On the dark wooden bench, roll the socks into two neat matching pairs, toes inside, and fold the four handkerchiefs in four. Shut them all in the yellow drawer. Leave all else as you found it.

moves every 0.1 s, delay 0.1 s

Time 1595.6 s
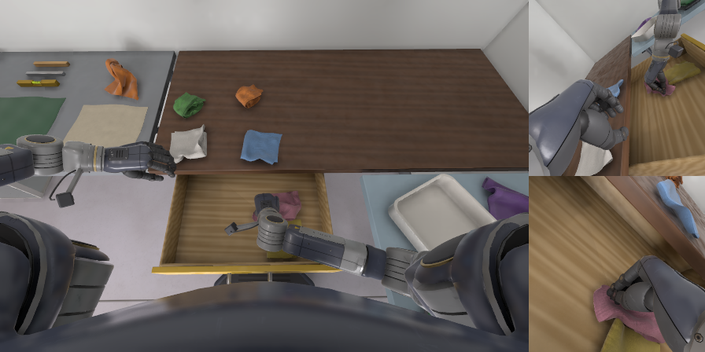C563 R497679307500600500490500599000t515549624i523550626m504544624r488547622l472549609e576625257 L432629318538592509410539479024t515473624i521434625m504433625r488433621l473432609e373542257 E500563

R502489500
R502487500
R502485500t506536478
R501485499
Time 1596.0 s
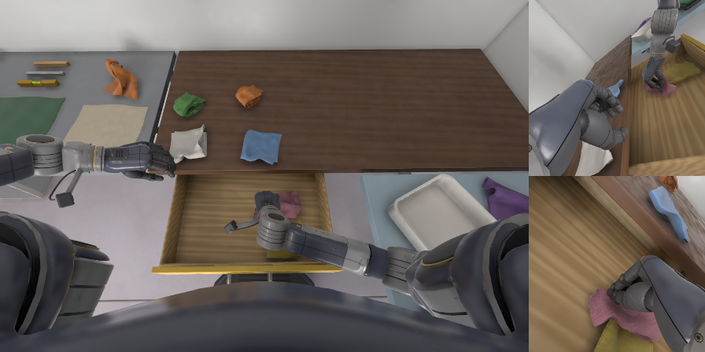C563 R497674307500600500490500600000t515549624i523550626m504544624r488547622l472549609e576625257 L432629318538592509410539479024t515473624i521434625m504433625r488433621l473432609e373542257 E500563

R501486499
R501486500t500495501i498500500m500506502r500504500l500504500
R502488500
R502490499
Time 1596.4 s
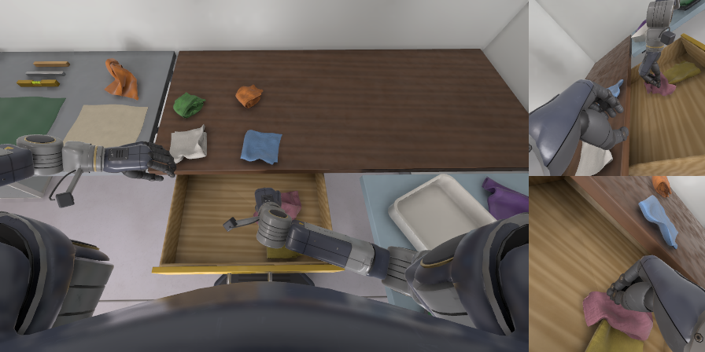C563 R498668307500600500490500600000t515546624i522553627m505545624r488549622l472551609e576625257 L432629318538592509410539479024t515473624i521434625m504433625r488433621l473432609e373542257 E500563

R501492499t500498500i499496499
R501494500t500502499i499494498m499504501
Rt500501498i500495498
Rt500500499i500496498m499505502
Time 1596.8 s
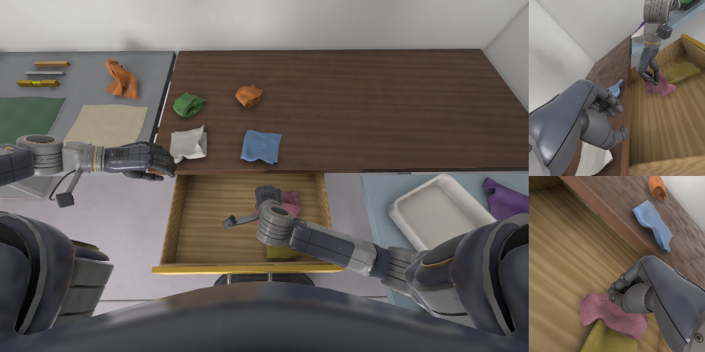C563 R498665308500600500490500600000t515546624i521554627m504546623r488551622l472553609e576625256 L432629318538592509410539479024t515473624i521434625m504433625r488433621l473432609e373542257 E500563

Ri500496499
Rt500501500
Rt500500499
R500501498t500495501i500501500m498509503r500505500l499504501
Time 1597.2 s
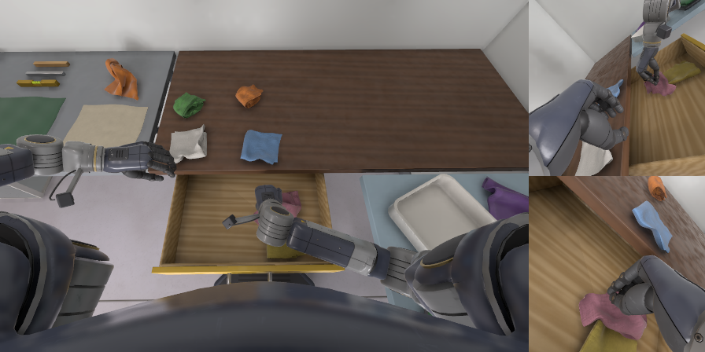C563 R498665308500600500490500599000t515546623i522554627m504546623r488551622l472553609e576625256 L432629318538592509410539479024t515473624i521434625m504433625r488433621l473432609e373542257 E500563

R500502498t500484501i500506499m498514502r500511500l499509501
R500503498t500479501i500517500m498520502r500514500l500516500
R500504498i500517500m500514500
R499505497i499511500m501509500l501509499
